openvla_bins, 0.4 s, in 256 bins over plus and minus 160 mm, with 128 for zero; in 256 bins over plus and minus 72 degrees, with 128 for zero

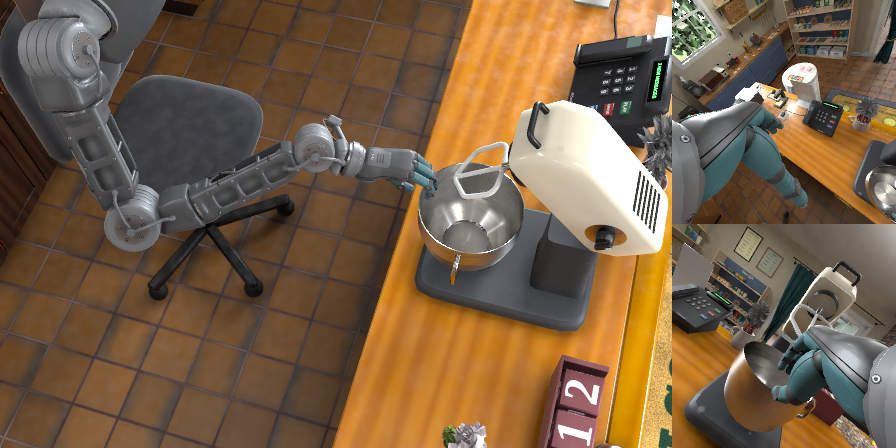R 157 -74 1596, 56 47 68, 82 -16 -55, 27, tips 15 25 124, 21 66 126, 4 68 125, -12 68 122. L 177 -528 1341, 5 67 74, -76 50 -41, 96, tips 15 12 123, 21 -106 124, 4 -106 125, -13 -107 122. Camera 1593, -6 -48 -87

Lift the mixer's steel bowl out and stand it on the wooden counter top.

133 145 157 129 127 128 36 128 133 128 128 121 128 128 122 128 128 122 128 128 128 128 128 128 128 255 128 128 128 128 128 128 128 128 128 128 128 128
